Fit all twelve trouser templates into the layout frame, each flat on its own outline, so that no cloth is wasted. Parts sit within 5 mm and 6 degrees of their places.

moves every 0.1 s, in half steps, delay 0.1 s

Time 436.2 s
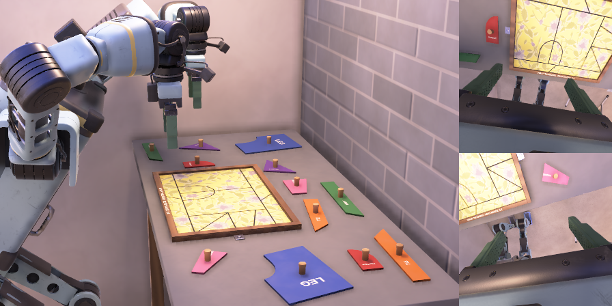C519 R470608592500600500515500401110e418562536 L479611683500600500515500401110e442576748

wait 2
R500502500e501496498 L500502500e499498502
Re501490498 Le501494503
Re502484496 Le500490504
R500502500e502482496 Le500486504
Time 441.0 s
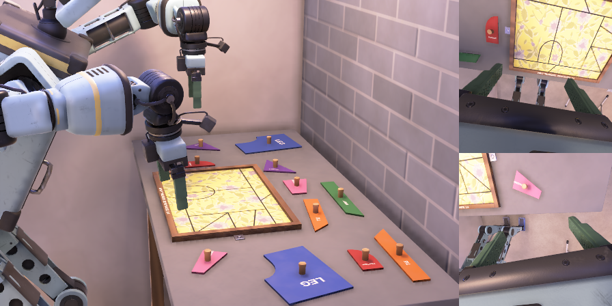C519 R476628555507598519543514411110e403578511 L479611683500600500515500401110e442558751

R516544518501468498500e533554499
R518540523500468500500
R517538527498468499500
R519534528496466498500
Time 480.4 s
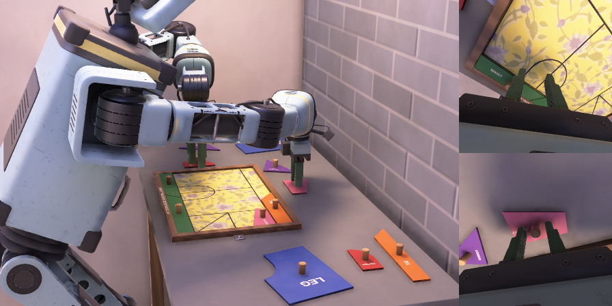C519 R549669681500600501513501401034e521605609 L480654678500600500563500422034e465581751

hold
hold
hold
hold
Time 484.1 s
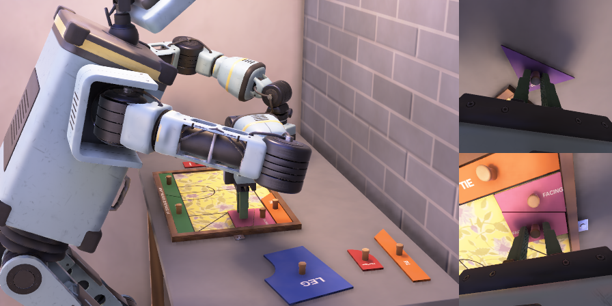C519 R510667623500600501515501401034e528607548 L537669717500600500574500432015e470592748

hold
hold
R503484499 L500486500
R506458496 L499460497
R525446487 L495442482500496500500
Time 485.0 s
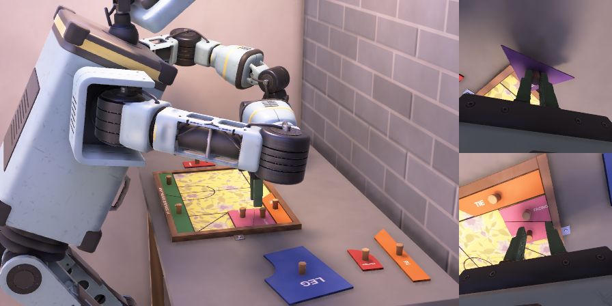C519 R524656616500600501512501401034e526598537 L533655706501600500581499441014e470583747

R605500445500512500500 L460498396500434500500
R604500447500512500500 L460500396500428500500
R605500445498512499500 L461500394500428500500
R603500444498512499500 L461500394498428499500
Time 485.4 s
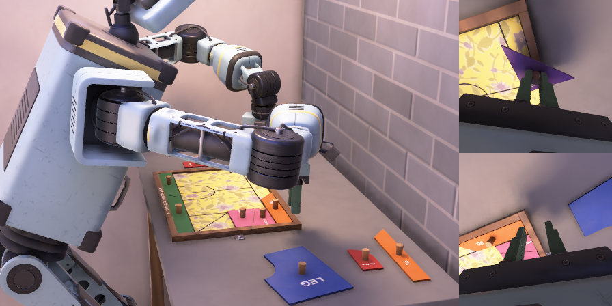C519 R549656603499600501502501400034e523597530 L523655681501600501600499493014e476581739

R605500445501512498500 L461500394498428499500e536490446
R604500447501512498500e501492503 L460500396500428500500e540490439
R605500445499512497500e508492512 L460500396499428502500e536494433
R601500448499510497500e511494520 L460500396498428499500e536496428
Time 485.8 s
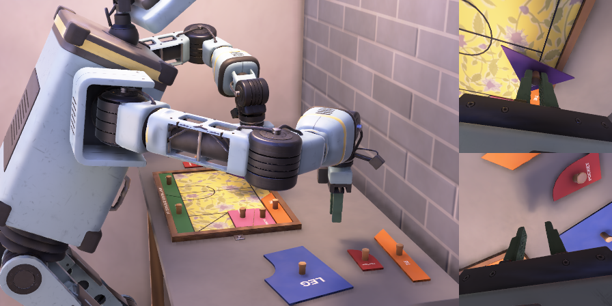C519 R571655591500600501493501400034e523596531 L514655658500600500590500544014e484580726

R596502450500510500500 L460502396498428499500e533498425
R586502457500508500500 L461500394500428500500e530496415
R575504463499506497500 L461500394500428500500
R560512472 L461500398498440499500
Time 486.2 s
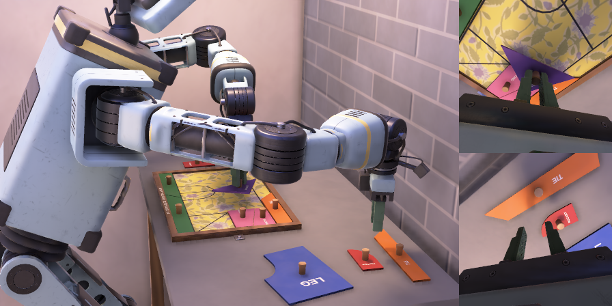C519 R588656582499600501487501401034e526596538 L506655638500600500561500579014e491579708

R544522480 L464502406498458499500
R526520490 L469508417500474500500
R511512496 L474520430
L482530451
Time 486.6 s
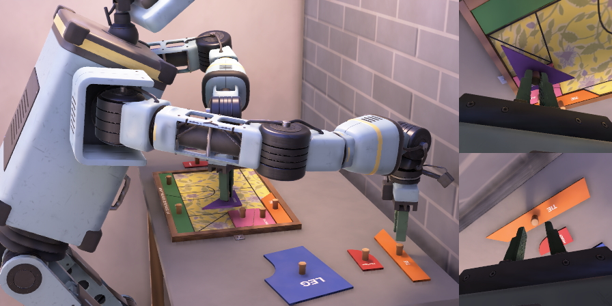C519 R596659578500600501486501401034e528598542 L499656619500600500537500593014e493581691

L491538476
L496532494
L500516500
hold
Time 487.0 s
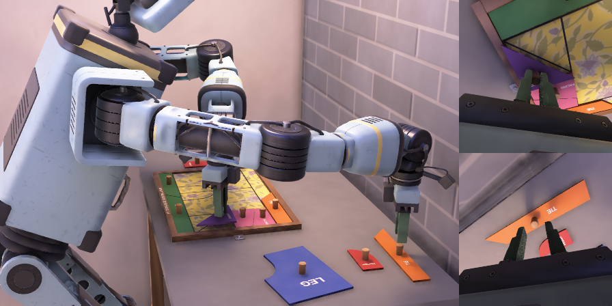C519 R596660578501600501487501401034e527598542 L497663614500600500536500593014e494585687

hold
R500518500 L496504500
R501536503 L494510499498500499500
R499544502 L496514500
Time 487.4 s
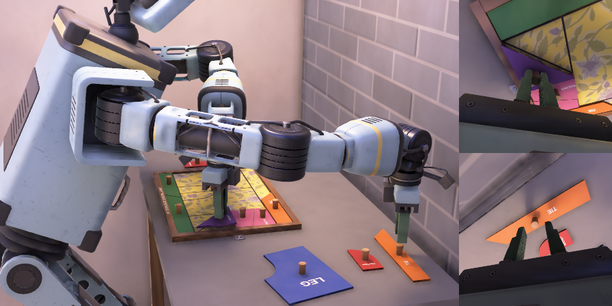C519 R596663578500600501486501401034e528600543 L496664614500600500537500593014e494586688

R499538502 L500512500
R500522500 L501508498
L503506499
hold
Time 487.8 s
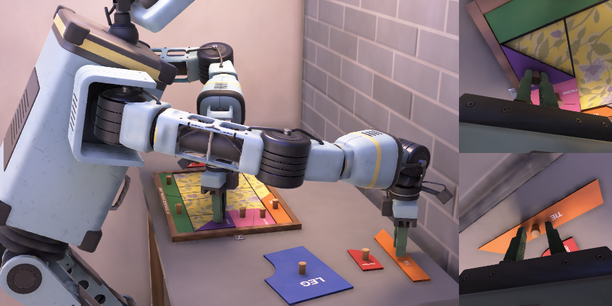C519 R596669578500600501486501401034e527602544 L496666614500600499537501593014e494587687

hold
hold
R500500500500500500466 L500500500500500500520
hold
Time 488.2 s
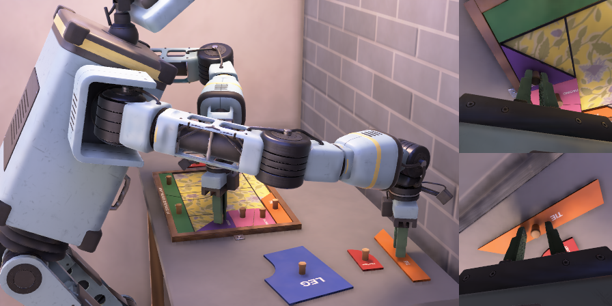C519 R596668578501600501486501401032e527602544 L496666614500600499537501593021e494587687

hold
hold
hold
hold
R500484500 L499486502
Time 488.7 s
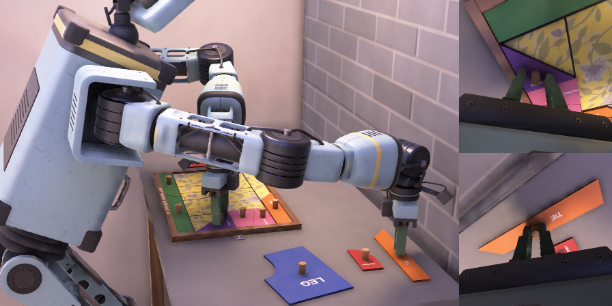C519 R596668578500600501486501401014e527602544 L496666614500600499537501593034e494587687

R499458502 L499458508
R488438519500496500500 L497444532
R467438545499488502500 L492454569500502500500
R451454568501470503500e501476494 L488472597499506502500e487468595
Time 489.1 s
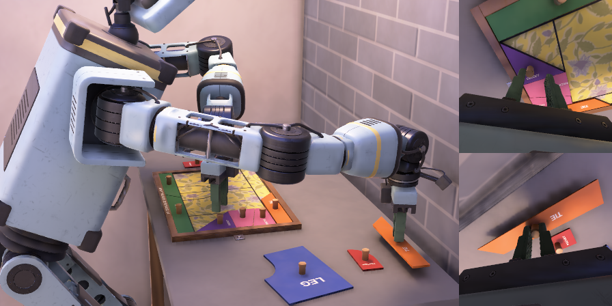C519 R592656585500600501493501400014e527598542 L495656624501600499538501593034e493581696

R443476580502448501500 L487488614499510502500
R440492583502432501500 L485498620502514501500
R443498580502424501500 L484502622502516501500
R445500576500420500500 L484502622502516501500
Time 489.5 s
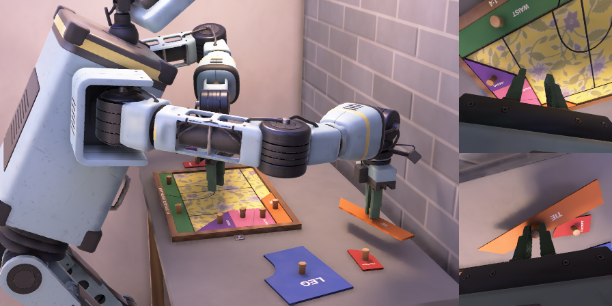C519 R580654602500600502543501410014e528596543 L492656649500600499547501588034e487577720

R445500576500420500500e510496528 L487500621500518500500e441488610
R445500576499420502500 L484500622500518500500e429490609
R446498575502422501500e509498534 L484500622502518501500e420492603
R444500574502422501500e507500538 L485500620502516501500e411496594
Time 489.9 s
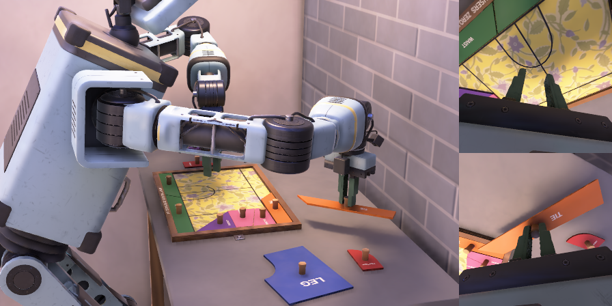C519 R568654618500600502586501449014e530597549 L490655676501600499558500581034e472576744

R448494575502422501500e508494543 L487498621502516501500e403496589
R444508574499422502500 L482504621501518503500e397506582
R448498575502422501500 L487498621500518500500e388506571
R448498575503420499500 L485500620500518500500e387510560
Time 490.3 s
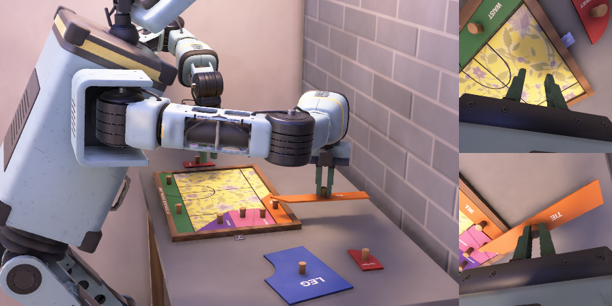C519 R558654632499600501600501498014e532596559 L487656698500600499567501574034e449576762

R447500573501420498500 L485502620502518501500e389516550
R448498575501422498500 L485500620502516501500e392516538
R448498575500422500500 L485500620502516501500e398518528
R446500575500420500500 L484500622500518500500e402520519
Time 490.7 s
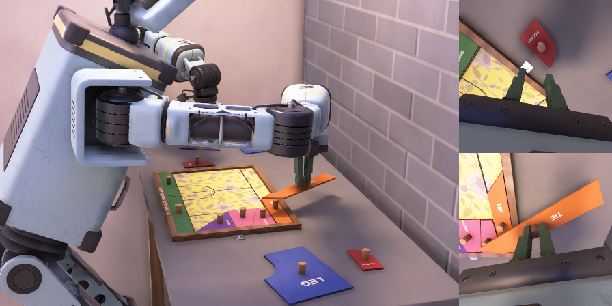C519 R545654650499600501580501560014e532596572 L484656727500600499577501564034e426580770

R446500575502420501500 L486500623500518500500e411520514
R446498575503422499500 L486500618502516501500e428518506
R444500578503420499500 L486502614502514501500e442516503
R443500580501430498500 L488502602500510500500
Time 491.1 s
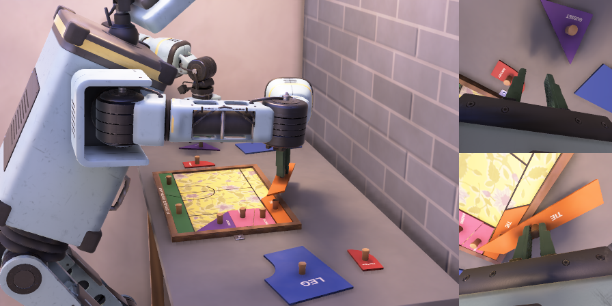C519 R534654665499600501539499592014e530596587 L481656750500600499583501556034e409584772

R442500584501446498500 L490504587500506500500
R444508578500464500500 L491512570503504499500
R451518568500484500500 L493522551
R464528548 L495520531
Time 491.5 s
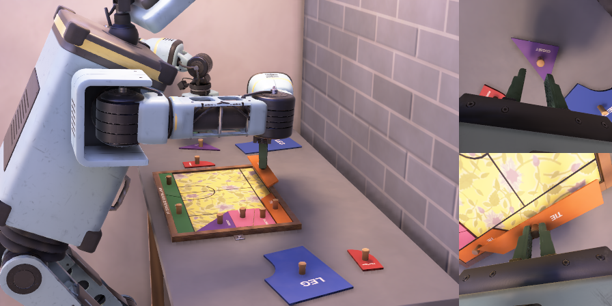C519 R523656681499600501512500599014e524598604 L479659765500600500584500554034e404586772

R483538525 L499510513
R494534508502500501500
hold
R501504498 L501500498
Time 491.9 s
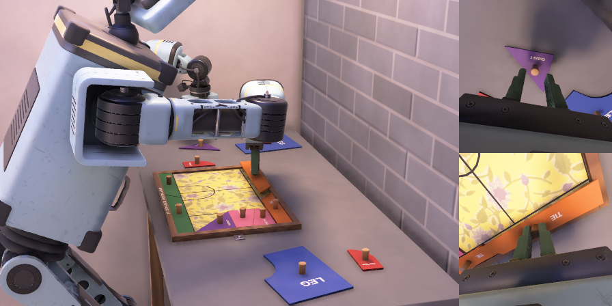C519 R520662685499600501512499599014e522601607 L479660767500600500584500554034e404587772

hold
hold
R498506499498498499500 L498518499
R496514498 L499536497
R496518498497500501500 L498544499
